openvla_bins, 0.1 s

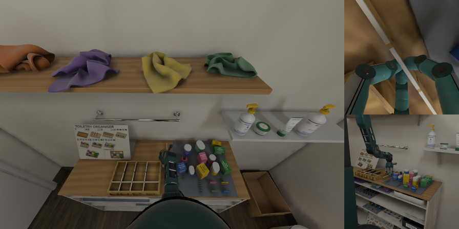R -42 383 912, 4 72 70, 56 56 -61, 0, tips 0 -6 152, 11 6 153, -6 3 152. Base. Head 8 44. Camera 943, 0 -72 -69

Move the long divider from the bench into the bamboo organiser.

128 125 126 128 128 128 33 128 128 128 128 128 128 128 128 128 128 128 128 128 128
